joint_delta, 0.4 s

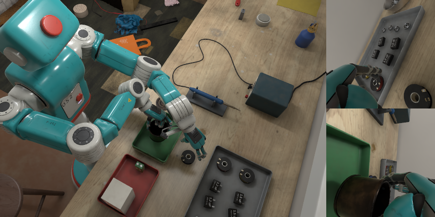R joints 97 -1 -96 95 46 -93 58, 367 63 964, 24 -44 -87, 88 48 0, 53, tips 10 0 83, 16 63 83, 4 64 83, -6 26 38, -14 26 34. L joints 77 13 -51 63 44 -75 20, 495 47 971, 0 0 -100, -96 29 0, 63, tips 10 8 81, 16 -69 82, 4 -70 83, -7 -26 44, -14 -25 40. Torso joints 355. Camera 524 -242 1704, -21 44 -87, 88 47 3

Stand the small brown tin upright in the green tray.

R443487512480443499476485t501523499i499486500m500489499r500500500l500500500 L501500500500500499500500t500500500m499500500r500500500l500500500
